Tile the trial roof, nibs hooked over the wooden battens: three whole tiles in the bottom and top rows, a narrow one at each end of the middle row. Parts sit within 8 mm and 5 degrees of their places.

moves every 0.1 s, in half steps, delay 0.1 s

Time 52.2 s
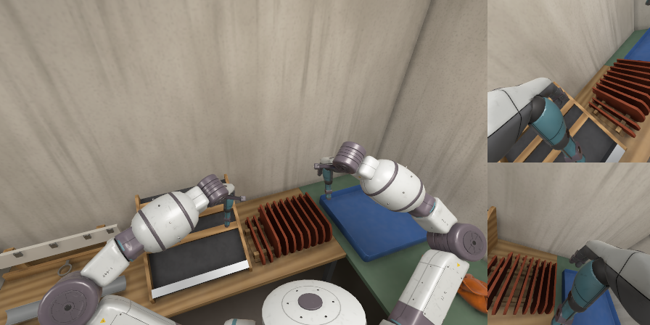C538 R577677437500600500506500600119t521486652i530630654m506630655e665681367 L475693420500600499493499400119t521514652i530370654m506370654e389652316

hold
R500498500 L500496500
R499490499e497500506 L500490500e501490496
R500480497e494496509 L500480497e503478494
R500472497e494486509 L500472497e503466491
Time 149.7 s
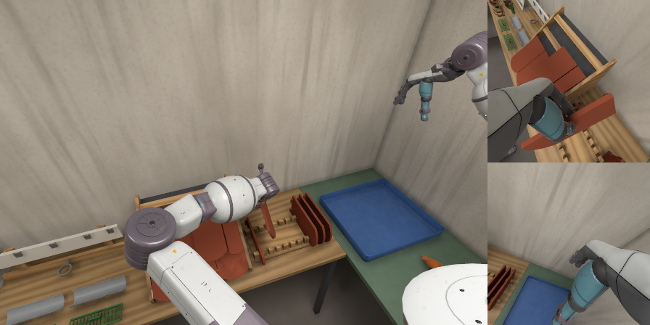C538 R651605459500600500487500599119t521486652i530630654m506630655e711622363 L506710443542576550587451502007t522458653i531431654m507430654e437624338

L394488463511504491500e424530389
L392490467508504491500t505473490e434532390
L392500467506504491500e444538397
L391504468506504491500e454538404
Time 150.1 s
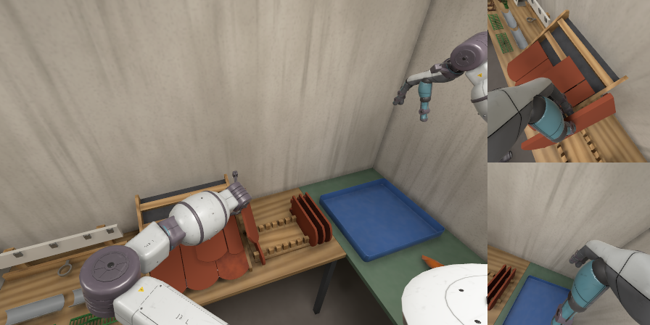C538 R651606459500600500487500599119t521486652i530630654m506630655e711622363 L484709435547571552584446497007t522458653i531431654m507430654e421631316

L391508471504504493500e461540411
L391508474504502493500e467538414
L391506474504502493500e474538421
L391506474506502491500e478534422
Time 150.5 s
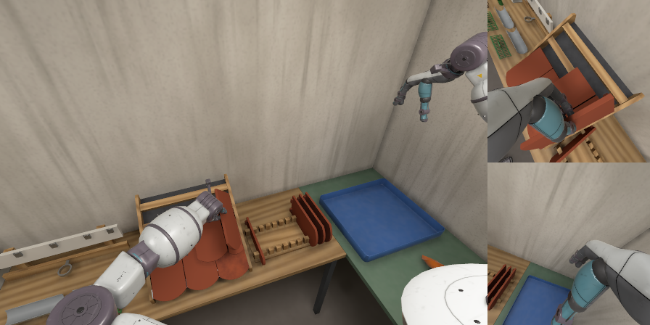C538 R651606459500600500487500599119t521486652i530630654m506630655e711623363 L461711430552567553582443493007t522458653i531431654m507430654e413639297

L391508471503504491500e483534429
L391508471503504491500e487530436
L392508472504502493500e490526439
L392510472504502493500
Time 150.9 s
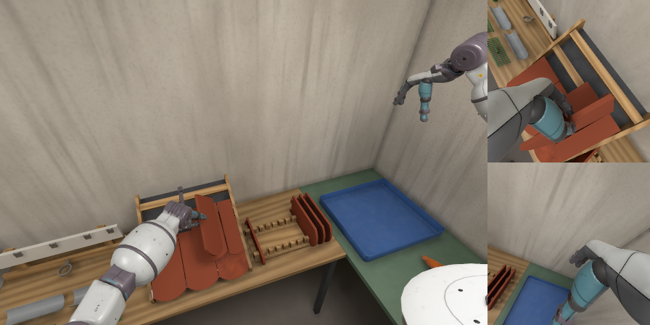C538 R651605459500600500487500599119t521486652i530630654m506630655e711623363 L438714424557564552578438490007t522458653i531431654m507430654e409645282

L392510472504502493500
L392508472504502493500
L395506475504502493500
L409506478503502494500
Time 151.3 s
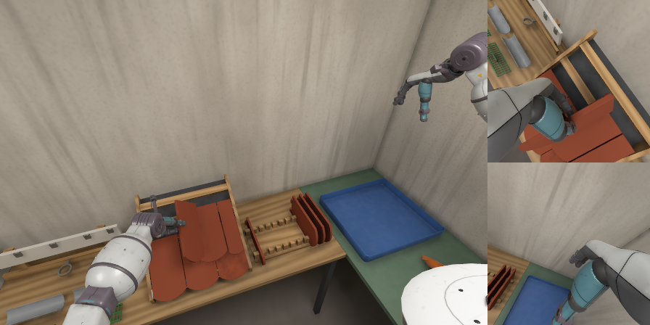C538 R651606459500600500487500599119t521486652i530630654m506630655e711623363 L416717419561560552575435487007t522458653i531431654m507430654e408650273

L433504482501502496500
L460500486
L483496494
hold
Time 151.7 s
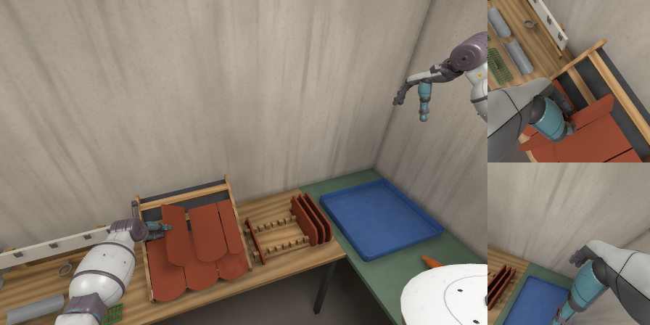C538 R651606459500600500487500599119t521486652i530630654m506630655e711623363 L403718416563559551574434486007t522458653i531431654m507430654e407652270

hold
hold
L501494499503500497500
L499496499503502494500
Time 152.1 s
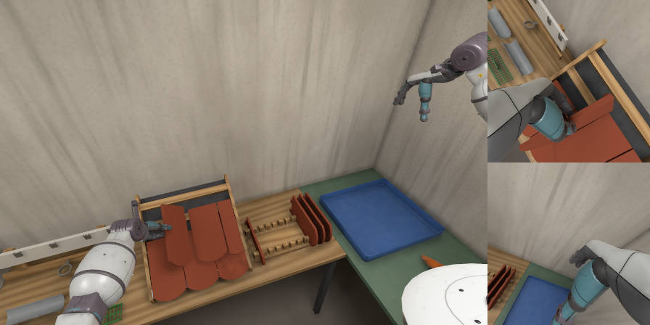C538 R651606459500600500487500599119t521486652i530630654m506630655e711623363 L403718416562559551574434486007t522458653i531431654m507430654e408652270

L492512503503506486500
L483528509504510476500
L477536514507514470500e503496548
L475536517507514470500t506472489
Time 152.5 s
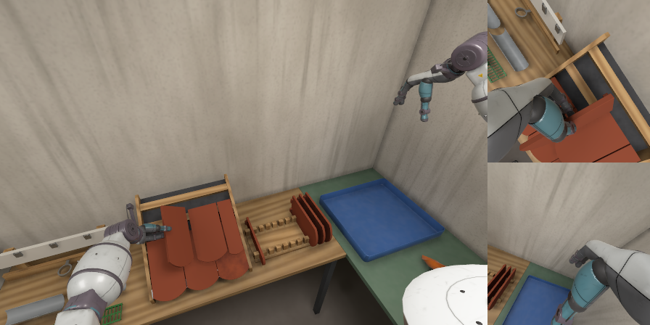C538 R651606459500600500487500599119t521486652i530630654m506630655e711623363 L401723417571550549565426481007t522458653i531431654m507430654e408652274

L476534516508514472500
L479534513508512472500
L487526513506506480500
L494520511
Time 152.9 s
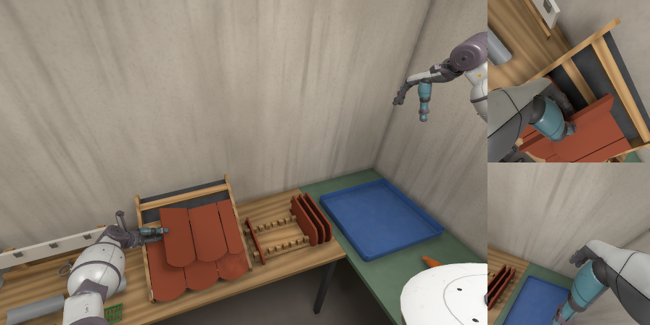C538 R651606459500600500487500599119t521486652i530630654m506630655e711623363 L397730420584533543547417472007t523458653i531431654m507430654e409654287

L496514507500496506500e501510507
L490514504497494514500e500504497
L486520506497494514500
L482532507499494510500
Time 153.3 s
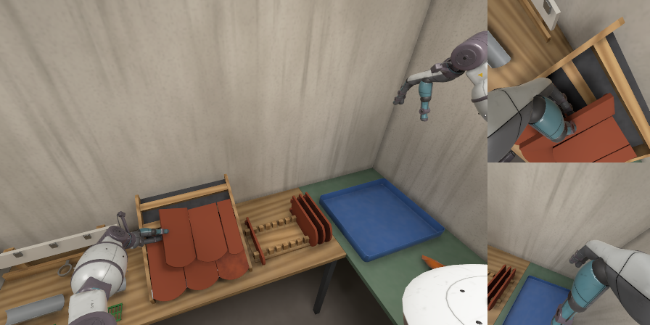C538 R651605459500600500487500599119t521486652i530630654m506630655e711622363 L395734422581538545553419473006t523457653i532431654m507430654e410656290

L482536510500496508500
L487532510500496508500t505476490i497518492m500513493
L494528506499494510500
L500518500497492511500t505478492i498520491
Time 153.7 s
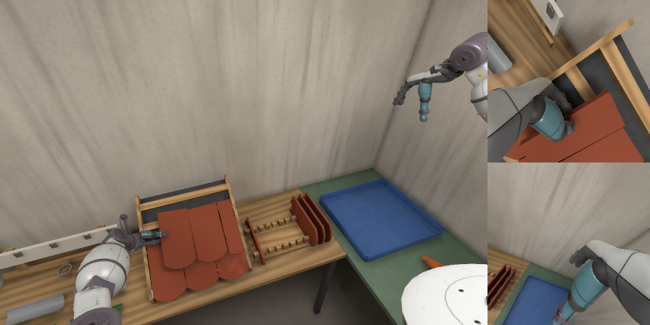C538 R651606459500600500487500599119t521486652i530630654m506630655e711623363 L391742424577543547558423475005t523454651i530428655m506428655e411658293

L501508499497494509500
L501500499t505480493m501516491
hold
hold
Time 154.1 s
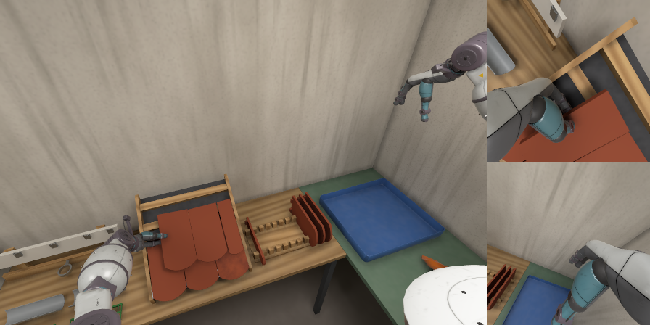C538 R651606459500600500487500599119t521486652i530630654m506630655e711622363 L391744424574547548562425477005t522454651i529428655m506428655e410657292

L501504501497498506500t504485496i500516494m501513494
Lt501495499i500506498m500504498
L503502503497496509500t500501500i499500500m499500500
L501504504496494510500i500500499m500500499
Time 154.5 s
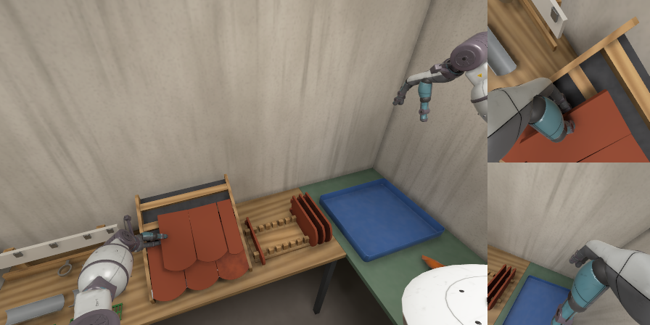C538 R651606459500600500487500599119t521486652i530630654m506630655e711623363 L391744424573548548564426478007t522454651i529426655m506427656e410657292

L502498513496492513500t500501500i500500499m500499500
L500488525494492514500i500500499
L497476542496492516500t501502500i500498500m500496500
L496472552497494514500t501508500i500493500m501490499
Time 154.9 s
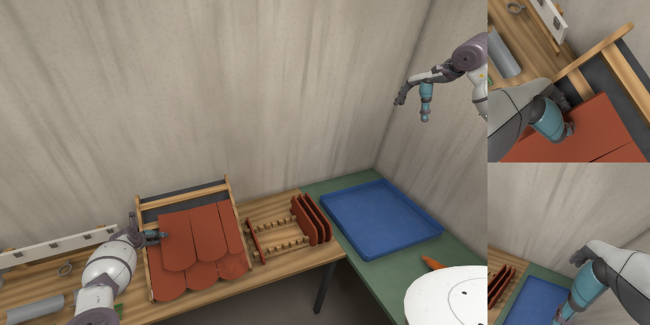C538 R651606458500600500487500599119t521486652i530630654m506630655e711623363 L390743427565557550571432484012t521457651i529424655m506425656e410655292

L497484540499496510500t500514501i501490499m501488498
L503498523499496504500t500511501i501491499m501490497
L504514504499496504500t499505502m500495498
L500520494500496506500t500500501i501501500
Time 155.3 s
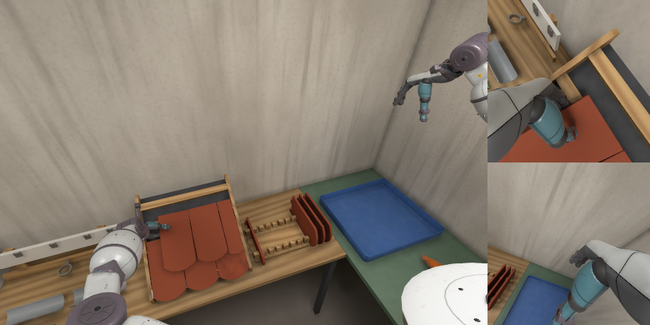C538 R651606460500600500487500599119t521486652i530630654m506630655e711623363 L390742434560561551575436488037t522469652i530411654m507412654e412652299

L476514490499496507500i501504500m499501500
L453500488497496509500i500505500m499503500
L457482483496492513500i500505499m500504500e496496479
L476468476496490518500i500503500m500504501e490490459
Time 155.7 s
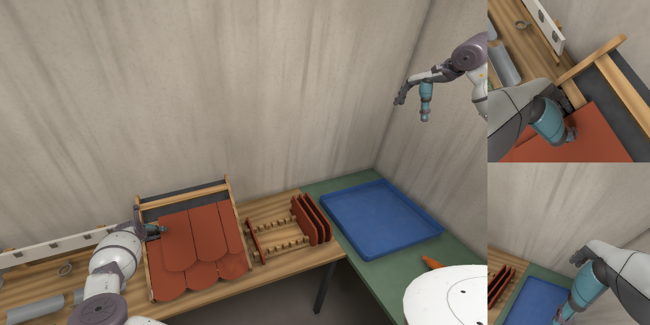C538 R651605459500600500487500599119t521486652i530630654m506630655e711622363 L384744432556564552579439491033t522468653i530414655m506415653e412653299

L494452469493488521500i500502500e487488448
L518442473494488520500e488490449
L552446484496492513500e491494460
L581452498496498507500e496492479
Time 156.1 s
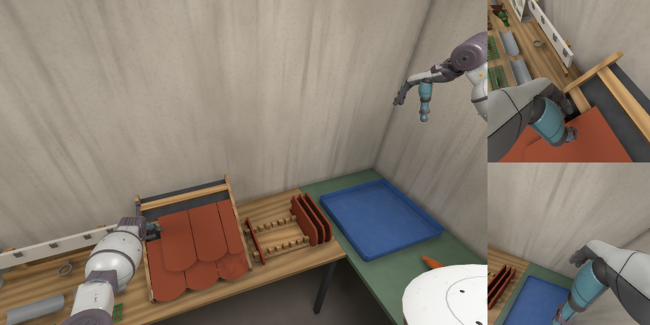C538 R651605459500600500487500599119t521486652i530630654m506630655e711623363 L384734427541573554587451500031t522468653i530416654m506416655e410651290

L605468511489498509500e501488507
L616478522485498513500e509476537
L622492527477496517500e517470568
L623494529476494519500e526466588
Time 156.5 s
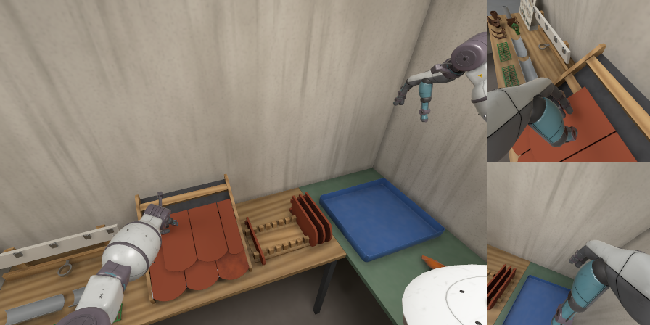C538 R651606459500600500487500599119t521486652i530630654m506630655e711623363 L405728429534580549591458506031t522468653i530417654m506416655e410648290

L623500529475494520500e535466602
L623500529473494521500e545464611
L623502529473494521500e555466621
L625502530473494521500e566468627
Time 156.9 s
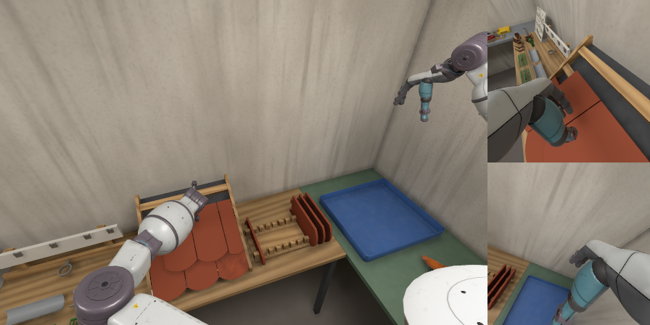C538 R651606459500600500487500599119t521486652i530630654m506630655e711622363 L429728434519592535595474516031t522468653i530417654m506416655e417641309

L625502530472494520500e577472630
L625500530472494520500e590474628
L625502527473494521500e600482627
L625504527473494521500e610490622
